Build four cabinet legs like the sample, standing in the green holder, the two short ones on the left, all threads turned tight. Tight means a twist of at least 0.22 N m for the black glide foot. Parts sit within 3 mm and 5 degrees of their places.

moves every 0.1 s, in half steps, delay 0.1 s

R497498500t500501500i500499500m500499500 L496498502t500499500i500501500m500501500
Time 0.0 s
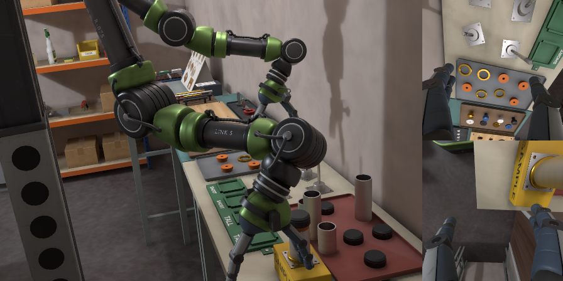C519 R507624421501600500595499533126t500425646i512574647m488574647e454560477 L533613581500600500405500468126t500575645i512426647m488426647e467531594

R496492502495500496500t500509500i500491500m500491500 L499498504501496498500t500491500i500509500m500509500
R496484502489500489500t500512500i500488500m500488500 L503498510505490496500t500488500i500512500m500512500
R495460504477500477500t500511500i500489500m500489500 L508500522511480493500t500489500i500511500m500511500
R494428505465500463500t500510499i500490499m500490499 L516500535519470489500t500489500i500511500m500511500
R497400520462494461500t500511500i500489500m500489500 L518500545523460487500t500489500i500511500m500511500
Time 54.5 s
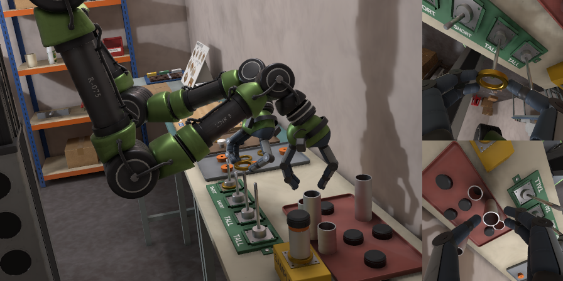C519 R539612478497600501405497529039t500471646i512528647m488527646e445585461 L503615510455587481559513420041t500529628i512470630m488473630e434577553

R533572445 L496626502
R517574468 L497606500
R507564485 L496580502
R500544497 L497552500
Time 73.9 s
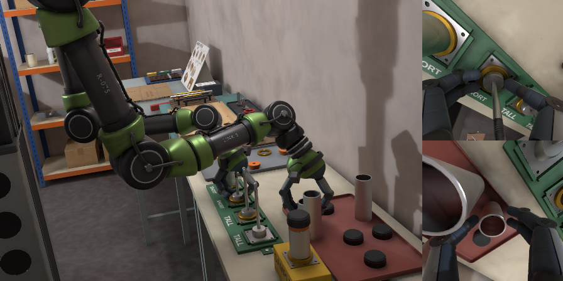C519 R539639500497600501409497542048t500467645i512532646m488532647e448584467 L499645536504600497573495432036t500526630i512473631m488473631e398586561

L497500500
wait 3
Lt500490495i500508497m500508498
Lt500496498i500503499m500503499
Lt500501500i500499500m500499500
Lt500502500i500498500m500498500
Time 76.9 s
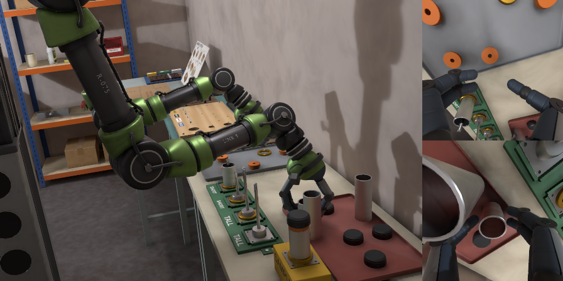C519 R539640500498600501409497542048t500467646i512532646m488532647e448584467 L517630591505600499599495484046t500532629i512469631m488469631e413584567

L540544628500460500500
L538542624500462500500
L536538614501464498500
L529532596503470500500
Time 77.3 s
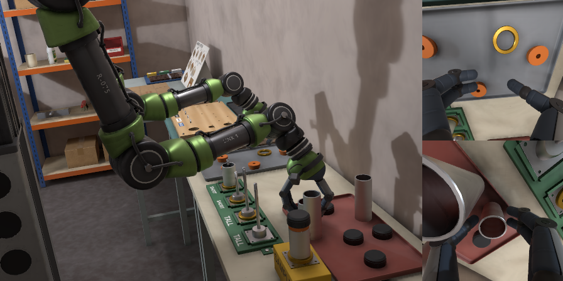C519 R539640500498600501409497542048t500467646i512532646m488532647e448584467 L523637611505600499600495505046t500532629i512469631m488469631e423581574

L523524574503476500500
L516516548503484500500
L508508529501490498500
hold
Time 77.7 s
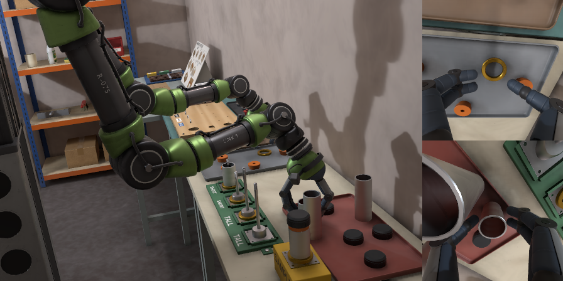C519 R539640501498600501409497542048t500467646i512532646m488532647e448584467 L527641623504600501598496518046t500532629i512469631m488469631e430577579

hold
hold
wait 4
L500506497
L501512496
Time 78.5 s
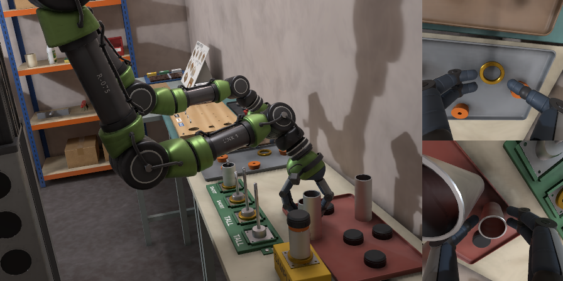C519 R539640500498600501409497542048t500467646i512532646m488532647e448584467 L527641624505600501598495519046t500532629i512469631m488469631e431577580

L501520496
L500524497
L498524499
L498522499
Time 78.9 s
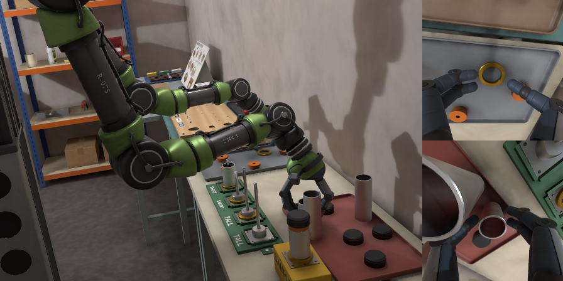C519 R539640500498600501409497542048t500467645i512532646m488532647e448584467 L528644624505600501598495519046t500532629i512469631m488469631e431577580

L498516499
L498512499
hold
hold
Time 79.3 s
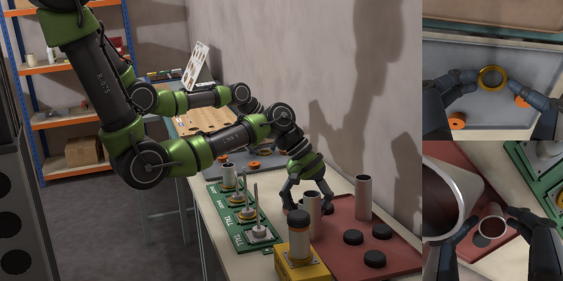C519 R539640500498600501409497542048t500467646i512532646m488532647e448584467 L527648624505600501598495519046t500532629i512469631m488469631e432576581

hold
hold
Rt500508500i500492500m500491500 Lt500492500i500508500m500509500
Rt500502499i500499500m500498499 Lt500498500i500501500m500502500
Rt500508498i500494499m500494498 Lt500496499i500502499m500503499
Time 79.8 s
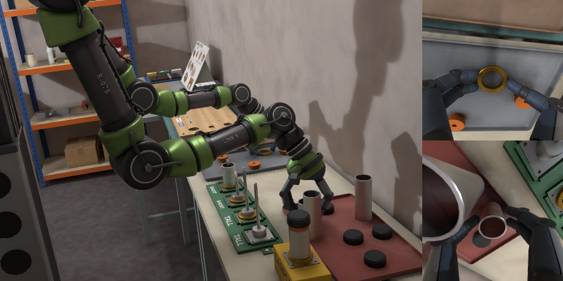C519 R539640500498600501409497542041t500470646i512529646m488529647e448584467 L528648624505600501598495519040t500529630i512472631m488472631e432576581

Rt500505500i500496500m500495500 Li500501499
Rt500504501m500496501 Lt500496498i500504499m500504498
Rt500497501i500501501m500497501 Lm500503499
Rt500504499i500498500m500498499
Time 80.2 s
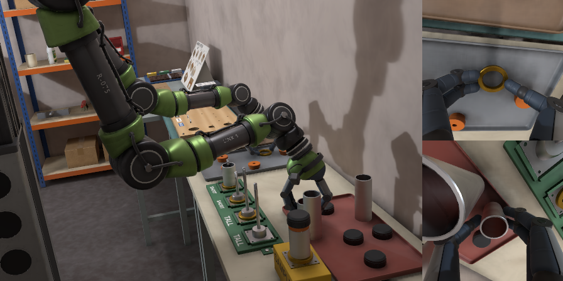C519 R539639500498600501409497542035t500473646i512526646m488525647e448584467 L528648624505600501598495519037t500527628i512472630m488473630e432576581

Rt500512496i500493498m500494497 Lm500503499
Rt500515495i500489497m500490497 Lt500497499
Rt500510497i500492498m500492498 Lt500496499i500504499m500504499
R498492499t500510498i500490498m500490498
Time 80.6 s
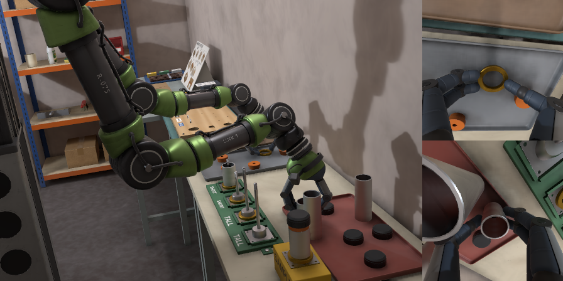C519 R539640500498600501409497542032t500476644i512526646m488524646e448584467 L528648624505600501598495519037t500527628i512472630m488473630e432576581

R497482500t500510497
R488468509t500511497i500489497m500489497 Lt500494498i500506498m500505498
R474454520
R460444532t500512496 Lt500493497m500506498
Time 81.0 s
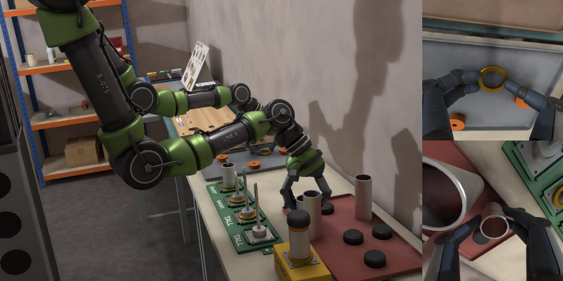C519 R538637501498600501409497542032t500475645i512525646m488524646e448584467 L528648624505600501598495519037t500526628i512472630m488473630e432576581

R450440542t500513496
R446440547t500514496i500489497m500489497 L498498499t500492497i500507498m500507498
R442442549i500488497m500488497 L498496499
R442442549t500516495i500487496m500487496 Lt500491496i500508497m500508497
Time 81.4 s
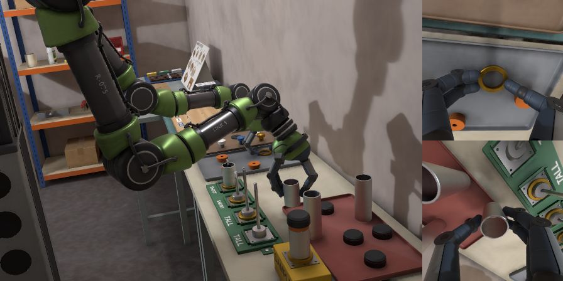C519 R531628508498600501409498542031t500476645i512525646m488524646e445584467 L528648624505600501598495519037t500526628i512472630m488473630e432576581

R441442550 L498494499
R442442549 L498492499t500489496i500509497m500509497
R441442550t500515495 L498490499
R442444549 L496484495
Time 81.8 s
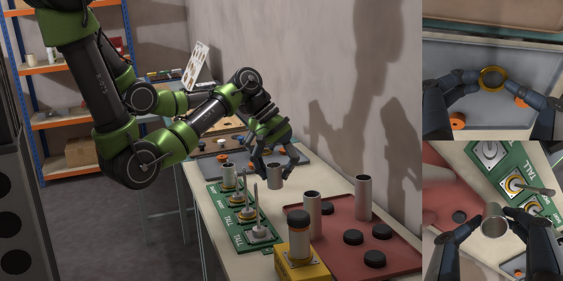C519 R522619515498600501409498542031t500476645i512525646m488524646e443584468 L528647624505600501598495519037t500526628i512473630m488473630e432576581

R441444550 L494474488
R439448552 L486468469502504501500
R438452553 L474468442502510501500
R435462554 L464472416500514500500
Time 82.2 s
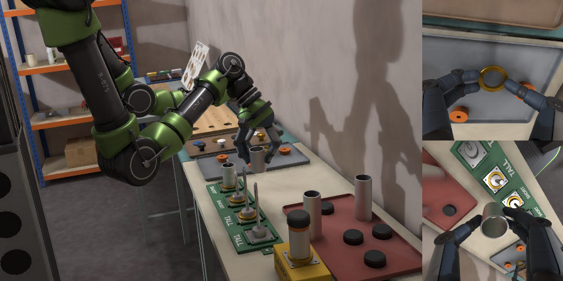C519 R513610524498600501409498542031t500476645i512525646m488524646e443584471 L527644621505600501598495518037t500526629i512473630m488473631e430577579

R433476557 L456476400500516500500
R437500552 L455482394500516500500
R446532544 L454486396500514500500
R461560531 L460496411500512500500
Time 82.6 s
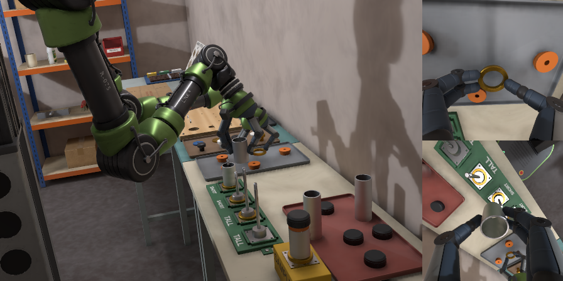C519 R503607533498600501409498542031t500476645i512525646m488524646e442584474 L520640606505600501599495510037t500526629i512473630m488473631e421582572

R476580517 L470506428499510502500
R489586507 L480514451499508502500
R496588502 L488514473
R498578499 L494512488
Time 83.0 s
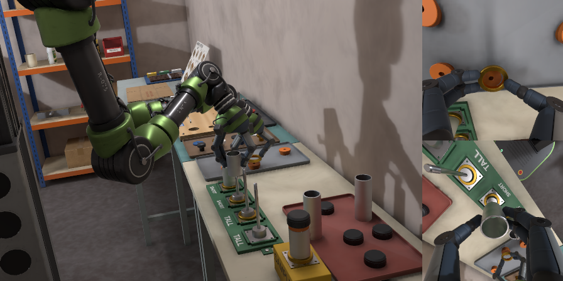C519 R499619536497600501409497542031t500476645i512525646m488524646e439584473 L516641595505600501600495505037t500526629i512473630m488473631e414584567

R498562499 L496508495
R497544498 L497506498
R497526498 L497504498
R497514498 L498504499
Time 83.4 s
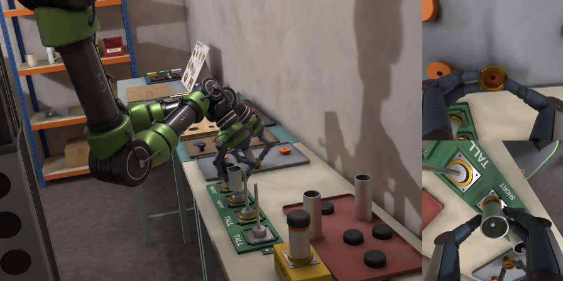C519 R499629536497600501409497542031t500476645i512525646m488524646e438585471 L515643594504600500600496504037t500526629i512473630m488473631e413584567

hold
hold
hold
hold
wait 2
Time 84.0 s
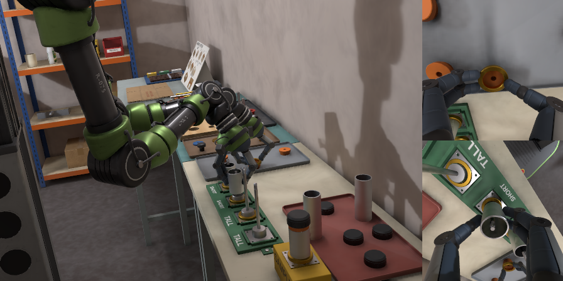C519 R499631536497600501409497542031t500476645i512525646m488524646e438585471 L515644594505600500600495504037t500526629i512473630m488473630e413584567

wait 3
R501502498 Lt500494498i500505499m500505499
R503508500 Lt500499500i500501500m500501500
R503510500 Lt500502500i500498500m500498500
R501512498 Lt500503500i500497500m500497500
R501512498 Lt500505500i500495501m500495500
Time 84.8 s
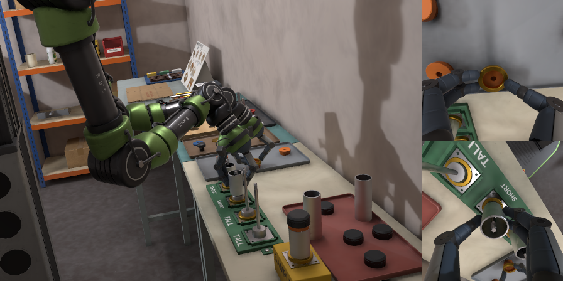C519 R499632536497600501409497542031t500476645i512525646m488524646e438585471 L515644594505600500600495504038t500527629i512472631m488472631e413584567

R500514497 L498500499i500497500
R498514499 Lt500503500
R497512498 Lt500502500
R498510499 Lt500502501
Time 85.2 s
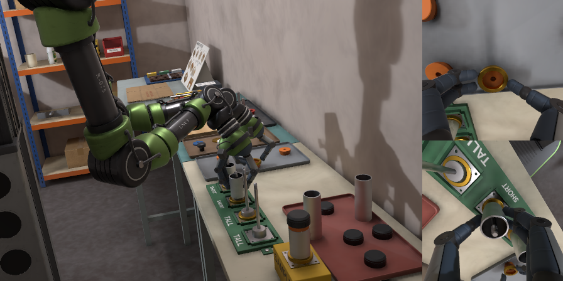C519 R500634536497600501409497542031t500476645i512525646m488524646e438585471 L515644594504600500600496504046t500531629i512468631m488468631e413584567

R498506499
L500498497494500501500
L500498497486500502500
L501500498472500506500
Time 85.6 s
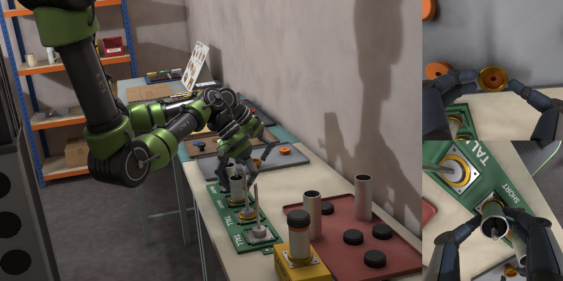C519 R499635536497600501409497542031t500476645i512525646m488524646e438585471 L515644594504600499600496504048t500533629i512468631m488468631e413584567

L501502498461502511500
L501504498453502512500
L501504498450502512500
L498502499453502512500
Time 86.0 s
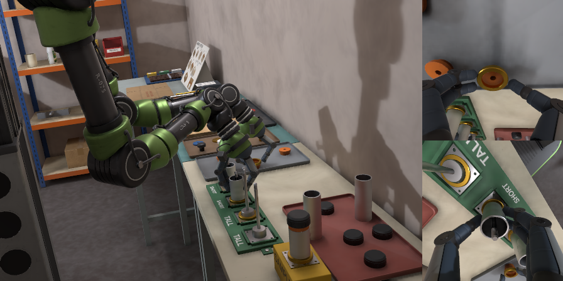C519 R499635536497600501409497542031t500476645i512525646m488524646e438585471 L516645594499598479600502504048t500533630i512468631m488468631e418583571

L498502499460500509500
L498500499469500507500
L498500499478500506500
hold
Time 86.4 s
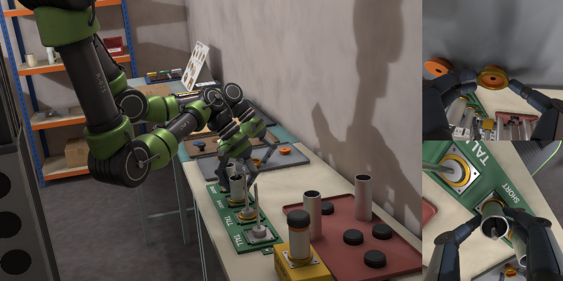C519 R499635536497600501409497542031t500476645i512525646m488524646e438585471 L516645593494591458600507502048t500533630i512468631m488468631e424580576

hold
hold
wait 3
Rt500508498i500493498m500494498 Lt500495500i500505500m500505500
Rt500501500i500499500m500499500
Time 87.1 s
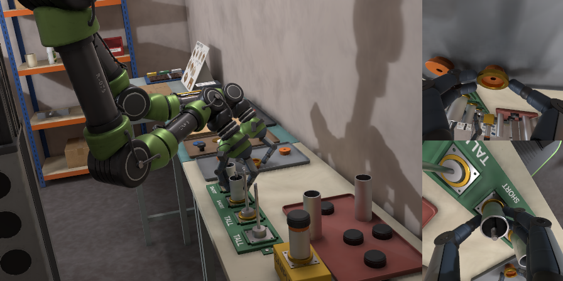C519 R499635536497600501409497542031t500476645i512525646m488524646e438585471 L516645593493589455600509502048t500533630i512468631m488468631e426579578

Rt500498500i500501500m500501500 Lt500500499i500502500m500505500
Rt500497500i500503500m500503500 Lt500494497i500505498m500503498
Rt500497500i500504500m500504500 Lt500488494i500509496m500506497
Rt500495500i500506500m500506500 Lt500484492i500512495m500508496
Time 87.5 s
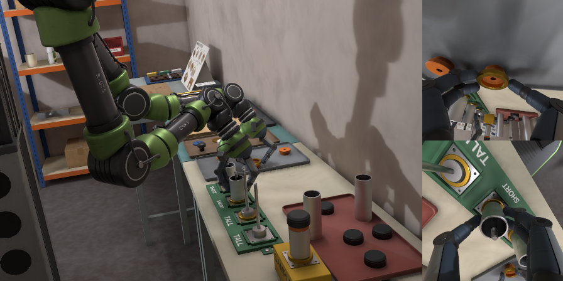C519 R499635536497600501409497542036t500473645i512526646m488525646e438585471 L516645593493589455600509502043t500532629i512470631m488473630e426579578

Rt500495500i500504500m500505500 Lt500486494
Lt500486495i500513495m500510496
Ri500501500 Lt500487496
hold
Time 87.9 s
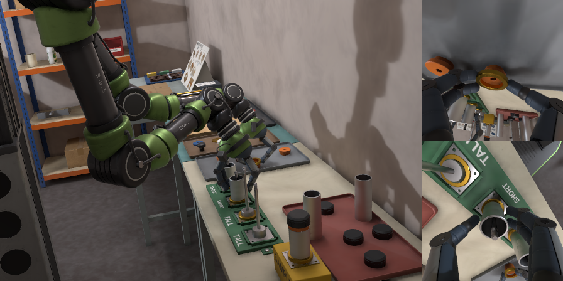C519 R499635536497600501409497542046t500468645i512531646m488531646e438585471 L516645593493589455600509502041t500529627i512470630m488473630e426579578

R498490499 L498492499
R498474499 L497484500
R498444499 L495466506500498500500t500488496i500513496
R500410497 L493448515500496500500
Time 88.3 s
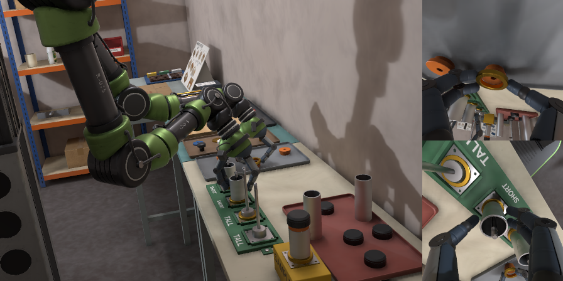C519 R499634536497600501409497542047t500467645i512532646m488531646e438585471 L516644593493589455600509502041t500529628i512470630m488473630e426579578

R517396488500506500500 L490434525500494500500
R549404472500514500500 L487426533500492500500i500512496
R583430455500526500500 L483424538500490500500
R607458444500532500500 L485424539500490500500
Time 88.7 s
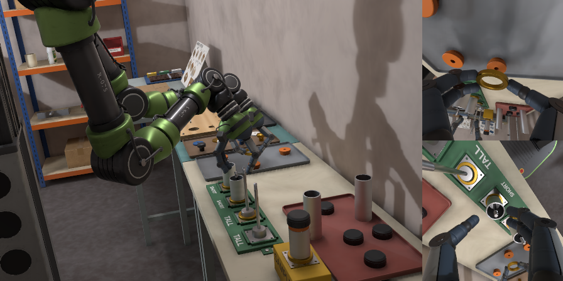C519 R502620535498600501410497544047t500467645i512532646m488531646e440584473 L514636597495589455600508505041t500529628i512470630m488473630e425580578

R620480437500536500500 L485428539500490500500
R626492433500538500500 L486430537500492500500
R628496433500540500500 L486438535500492500500
R628496433498540499500 L489448527500494500500
